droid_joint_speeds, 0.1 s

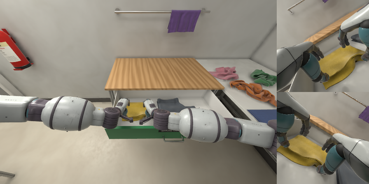R joints 87 46 -88 121 2 -66 87, 689 -58 72, 31 11 -94, 94 10 32, 69, tips 21 13 153, 30 103 155, 6 103 154. L joints 110 46 -114 121 3 -65 106, 695 87 79, 32 -10 -94, -94 6 -33, 70, tips 21 -13 153, 30 -103 154, 6 -103 155. Torso joints 381. Base. Head 0 42. Camera 237 0 671, 74 0 -67, 0 -100 0

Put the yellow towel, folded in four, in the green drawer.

[0.03, 0.01, 0.04, 0.01, 0.01, -0.01, -0.03, 0.41, 0.000, 0.000, 0.000, 0.000, 0.000, 0.000, 0.000, 0.000, 0.000, 0.00, 0.00, 0.00, 0.01, 0.00, -0.01, 0.00, 0.41, 0.000, 0.000, 0.000, 0.000, 0.000, 0.000, 0.000, 0.000, 0.000, 0.000, 0.000, 0.000, 0.00, 0.00, 0.00]
